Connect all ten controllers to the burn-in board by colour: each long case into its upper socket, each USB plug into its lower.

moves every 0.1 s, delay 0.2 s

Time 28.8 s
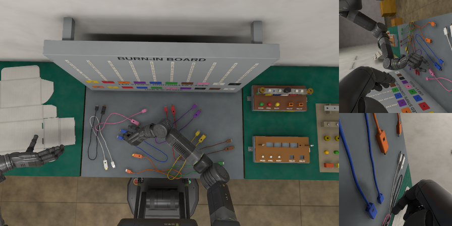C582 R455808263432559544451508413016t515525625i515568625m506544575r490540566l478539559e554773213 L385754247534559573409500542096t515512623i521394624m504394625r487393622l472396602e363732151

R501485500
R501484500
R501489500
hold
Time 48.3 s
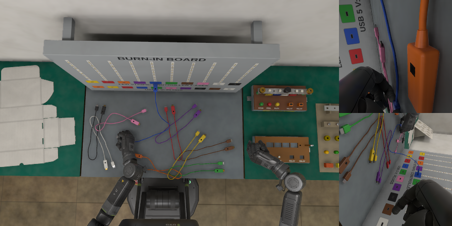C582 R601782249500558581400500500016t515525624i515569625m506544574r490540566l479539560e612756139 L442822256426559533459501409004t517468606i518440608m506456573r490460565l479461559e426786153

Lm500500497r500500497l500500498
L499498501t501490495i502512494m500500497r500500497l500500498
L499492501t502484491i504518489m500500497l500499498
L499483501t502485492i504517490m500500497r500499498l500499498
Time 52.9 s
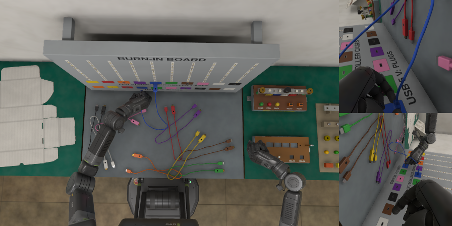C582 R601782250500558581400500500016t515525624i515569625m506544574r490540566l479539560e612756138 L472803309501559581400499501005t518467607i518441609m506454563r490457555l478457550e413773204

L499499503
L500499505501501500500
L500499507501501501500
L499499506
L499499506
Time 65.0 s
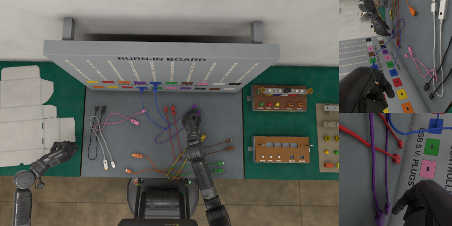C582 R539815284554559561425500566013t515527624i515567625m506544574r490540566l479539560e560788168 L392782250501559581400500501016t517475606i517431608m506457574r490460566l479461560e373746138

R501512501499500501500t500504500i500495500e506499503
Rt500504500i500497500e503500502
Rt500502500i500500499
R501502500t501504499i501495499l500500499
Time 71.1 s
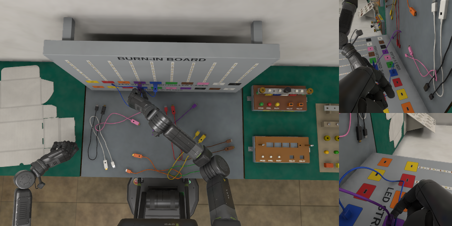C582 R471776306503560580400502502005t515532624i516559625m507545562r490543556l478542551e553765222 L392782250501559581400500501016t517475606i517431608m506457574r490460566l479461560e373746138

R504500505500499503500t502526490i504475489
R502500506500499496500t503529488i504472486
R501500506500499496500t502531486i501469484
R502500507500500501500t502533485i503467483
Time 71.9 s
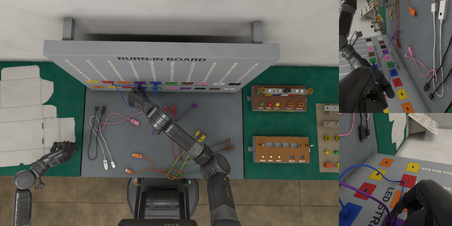C582 R471776307501561580400503500004t517533624i517559625m507545562r490543556l478542551e553763224 L392782250501558581400500501016t517475606i517431608m506457574r490460566l479461560e373746138

hold
hold
hold
hold
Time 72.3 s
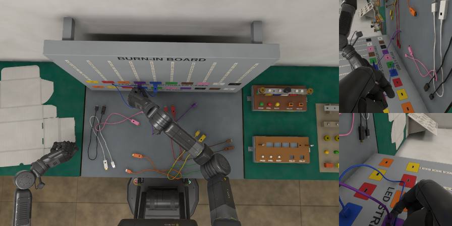C582 R471776307501561580400502500004t517533624i517559625m507545562r490543556l478542551e553763224 L392782250501558581400500501016t517475606i517431608m506457574r490460566l479461560e373746138

hold
R502500505501500498500
R502500505501500497500
R502500506500501499500
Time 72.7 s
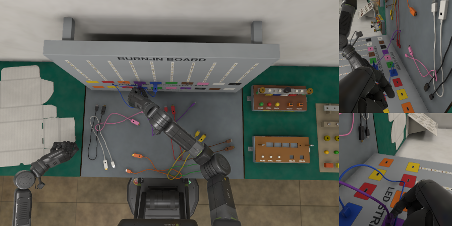C582 R471776307501560580400503500004t517533624i517559625m507545562r490543556l478542551e553763224 L392782250501558581400500501016t517475606i517431608m506457574r490460566l479461560e373746138

R503501506500501502500
R503501506500500503500
hold
hold
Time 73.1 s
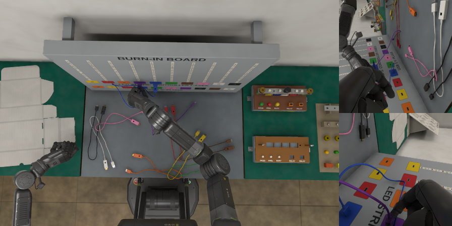C582 R471776308502560580400503500004t517533624i517559625m507545562r490543556l478542551e553763224 L392782250501558581400500501016t517475606i517431608m506457574r490460566l479461560e373746138

hold
R502500501500503504500
R501500498500505507500
R501500499500504506500
R501500501t503526490i504473488
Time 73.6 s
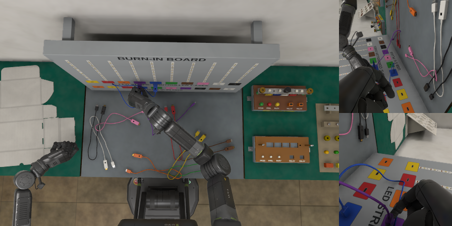C582 R471776308501560580400501501004t516533624i517559625m507545562r490543556l478542551e553764224 L392782250501558581400500501016t517475606i517431608m506457574r490460566l479461560e373746138

Rt502519494i502481493r500500499l500500499
Rt502518494i502482493
Rt503522492i504478491
Rt504525490i505475489l500500501
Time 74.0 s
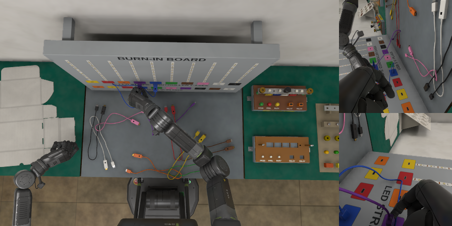C582 R471776307500560580400495504004t514533624i516559626m507545562r490543556l478542551e553766222 L392782251501559581400500501016t517475606i517431608m506457574r490460566l479461560e373746138

Rt504528489i505472487r500500501
Rt504530488i504470486
Rt503524491i504477490m500500502r500499502l501500501
Rt502508497i502493497m500500504r500497503l501498504
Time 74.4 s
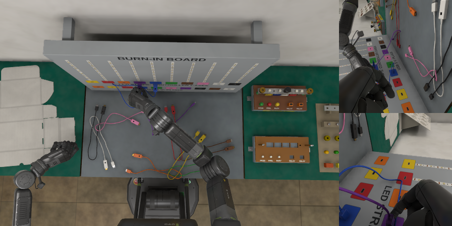C582 R471776307500560580400495504004t515533624i516559626m507545562r490543555l478542551e553766222 L392782251501559581400500501016t517475606i517431608m506457574r490460566l479461560e373746138

Rt500495500i498507500m500497509r500498508l501499505
Rt499492500i495510499m500498508r500499505l501498506
Rt499491500i497510500m499499507r500500503
Rt500494500i499505500m499501504r500500502l501499503
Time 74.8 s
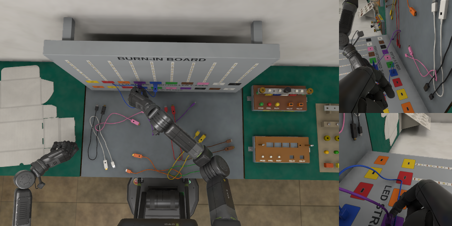C582 R471776308501560580400495504006t515532624i517561625m507544567r490540560l478540554e553765222 L392782251501559581400500501016t517475606i517431608m506457574r490460566l479461560e373746138

Rt500498500i500501500r500500502l500500502
R501499499i500499500r500500502
R505496492t500501500r500500502
R510494482
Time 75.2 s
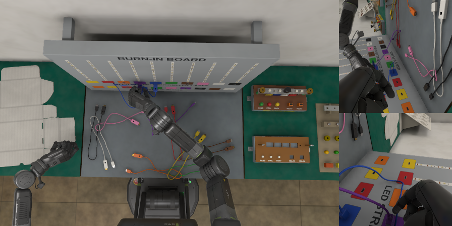C582 R471777308501560580400496504017t515524624i515570625m506543574r490540564l479539559e553765222 L392782251501559581400500501016t517475606i517431608m506457574r490460566l479461560e373746138

R519496473e517515482
R528502470500501500500
R536512474500502500500
R542521481500503500500
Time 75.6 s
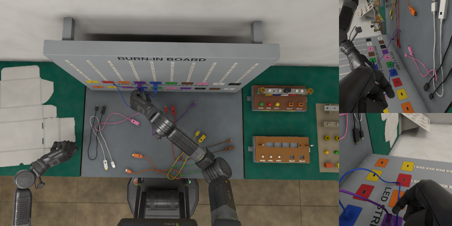C582 R475775302500560580400495504016t515525624i515570625m506543574r490540566l479539560e557768218 L392782251501559581400500501016t517475606i517431608m506457574r490460566l479461560e373746138

R540525489500503500500
R533522494
R520515497500501500500
R509506499
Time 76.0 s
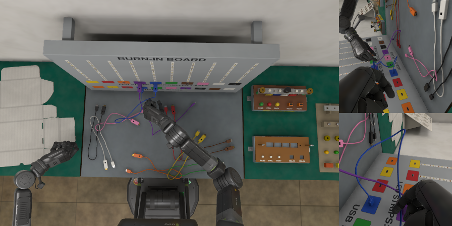C582 R489782294503560580400495507016t515525624i515569625m506543574r490540566l479539560e569774208 L393782250501559581400500501016t517475606i517431608m506457574r490460566l479461560e373746138

hold
hold
hold
hold
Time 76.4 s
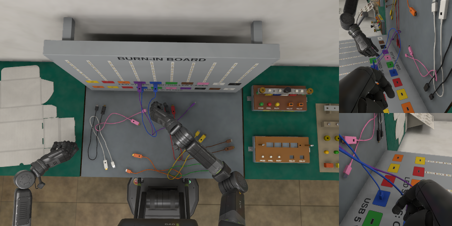C582 R494786293504560580400495508016t515525624i515569625m506543574r490540566l479539560e574775205 L392782251501559581400500501016t517475606i517431608m506457574r490460566l479461560e373746138

Rt500496501i499505501
Rt500485502i499517502
Rt500473501i500527500
Rt501470499i501526498
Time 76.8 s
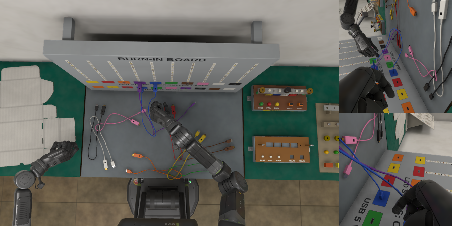C582 R495786293504560580400495508017t515524624i515571626m506543574r490540566l479539560e573775205 L392782251501559581400500501016t517475606i517431608m506457574r490460566l479461560e373746138

Rt501477497i501519496
Rt500488497
hold
hold
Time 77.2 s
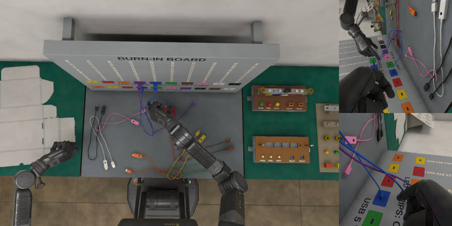C582 R494786293504560580400495508065t515493624i515602625m506544574r490540566l479539560e573775205 L392782251501559581400500501016t517475606i517431608m506457574r490460566l479461560e373746138

Rt500499500
hold
R505503500500502500500t500512501i500495500
R513509499500504500500t500516501i500490500
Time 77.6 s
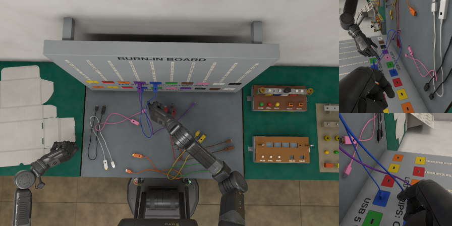C582 R494786293504560580400495508069t515488623i515601625m506544574r490540566l479539560e573775205 L392782251501559581400500501016t517475606i517431608m506457574r490460566l479461560e373746138

R522516498500509500500t500512501i500491500
R528521497500513499500t500507498i500495498
R531523497500517499500t501508492i500493490
R531524497500519499500t501512483i500489483
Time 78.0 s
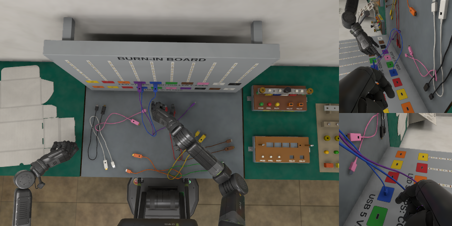C582 R499789293508560579401496514050t515502624i515591626m506544574r490540566l479539560e574776201 L392782251501559581400500501016t517475606i517431608m506457574r490460566l479461560e373746138

R530524497500520499500t501510485i501490484
R529523498500520498500t500510490i501491491
R530523500500520498500t500509497i501494498e484509480
R531523502500520498500t500506498i501495498m500500499r500500499l500500499e493504491
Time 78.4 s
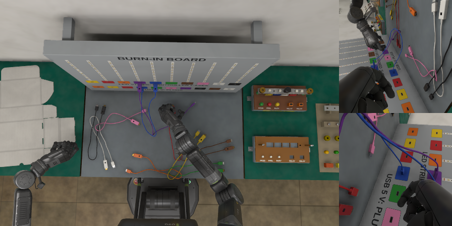C582 R511798291528560575407497537031t517515610i516578610m506544574r490540566l479539560e570783190 L392782250501559581400500501016t517475606i517431608m506457574r490460566l479461560e373746138

R531523506500520498500t500500499i500498500m501500500r500499500l501500500e500500501
R531523510500519499500t500501500i500496500r500500501e501498507
R530520515500516499500i500497501m500500501r500500501
R526517516500511499500t500502500e498498510
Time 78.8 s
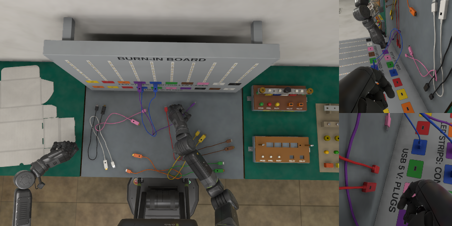C582 R524807291548559565420499560020t516522606i517572607m506544574r490540566l479539559e567785185 L392782250501559581400500501016t517475606i517431608m506457574r490460566l479461560e373746138

R520514516500506499500t501504499i501496499m500500499r500500499e501497511
R517511515500503500500t501510497i502490496m500500497r500500497l500500498e505496511
R512507510t501500500i500499500m500500499r499500500l499500500
R507503505t500498501i499504501m500500501r500500501l500500501
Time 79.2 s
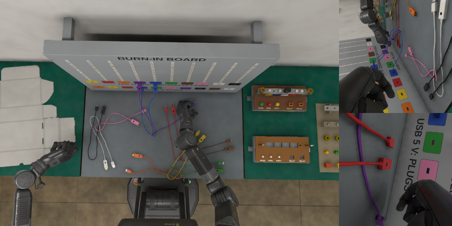C582 R534815297559559556431500573017t517524606i517568608m506544574r490540566l479539560e567784189 L392782250501559581400500501016t517475606i517431608m506457574r490460566l479461560e373746138

hold
hold
hold
R499504503
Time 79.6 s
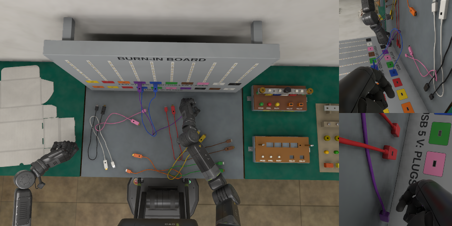C582 R537816299559559555432500573015t517525606i517568607m506543574r490540566l479539560e568783190 L392782251501559581400500501016t517475606i517431608m506457574r490460566l479461560e373746138

R497508505500499500500
R497510505
R498509504
R497506505
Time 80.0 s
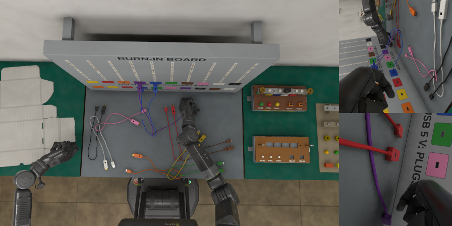C582 R536818300559559555432500573016t517525606i517569607m506544574r490540566l479539560e567783191 L392782250501559581400500501016t517475606i517431608m506457574r490460566l479461560e373746138

R495502507
R493499508
R493499509
R494499507
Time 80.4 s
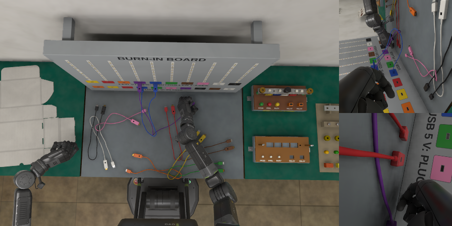C582 R534820302559559556431500573016t517525606i517569607m506544574r490540566l479539560e565783193 L392782250501559581400500501016t517475606i517431608m506457574r490460566l479461560e373746138

R496497505
R503492496
R509488489
R510491489
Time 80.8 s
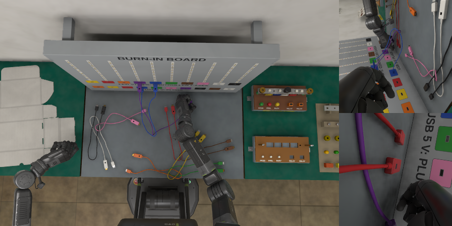C582 R532820305559559556431500573016t517525606i517569607m506544574r490540566l479539560e562782195 L392782251501559581400500501016t517475606i517431608m506457574r490460566l479461560e373746138

hold
R502499500
hold
hold
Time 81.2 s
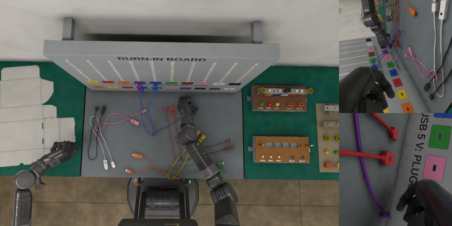C582 R534817301559559556431500573016t517525606i517569607m506544574r490540566l479539560e566783192 L393782250501558581400500501016t517475606i517431608m506457574r490460566l479461560e373746138

hold
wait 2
R502500501
hold
hold
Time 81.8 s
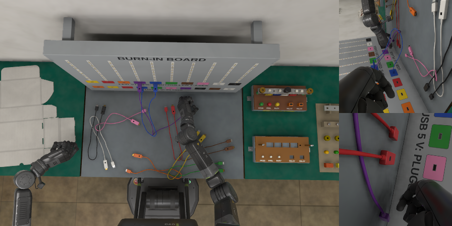C582 R535817302559559556431500573016t517525606i517569607m506544574r490540566l479539560e566783193 L392782250501559581400500501016t517475606i517431608m506457574r490460566l479461560e373746138

hold
R502500498500495500500
R504501497499490500500
R506503496499487500500
R505504498500487500500
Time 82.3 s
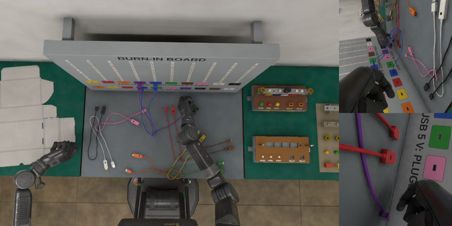C582 R535817301557559558429500570016t517525606i517569607m506544574r490540566l479539560e567783192 L392782251501559581400500501016t517475606i517431608m506457574r490460566l479461560e373746138

R504507498500490500500
R503509499
R505508497500498501500
R507504495
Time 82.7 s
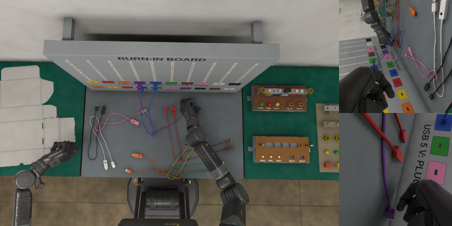C582 R536819301548559566419500559016t517525606i517569607m506544574r490540566l479539560e576780192 L393782250501559581400500501016t517475606i517431608m506457574r490460566l479461560e373746138

R510500494
R511499494
R510500494
R506498497
